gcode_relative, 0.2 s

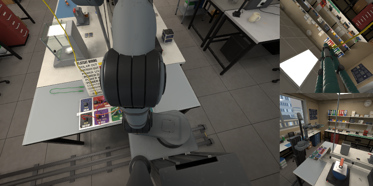R 431 381 1598, 33 94 -5, -3 -5 -100, 15. Base. Camera 3 156 1709, 46 -8 -89, -17 -98 0

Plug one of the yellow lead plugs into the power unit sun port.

G91 G1 X0.0 Y0.0 Z0.0 A0.0 B0.0 C0.0 S9.8
M100 (base) -0.6 8.8 0.0
